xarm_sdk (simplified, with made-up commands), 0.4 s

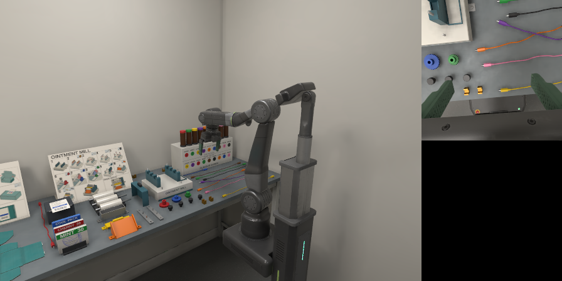R 443 2 265, 20 0 -98, 0 -100 0, 110. Base. Camera -720 867 732, 77 -58 -27, -60 -80 -1
arm.set_servo_cartesian([443.3, 2.2, 264.9, -180.0, -11.6, 0.1])
arm.set_gripper_position(850)
base.move(0.0, 0.0, 0.0)

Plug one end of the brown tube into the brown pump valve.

arm.set_servo_cartesian([443.7, 2.3, 226.8, -180.0, -11.6, 0.1])
base.move(0.2, -0.1, 0.0)
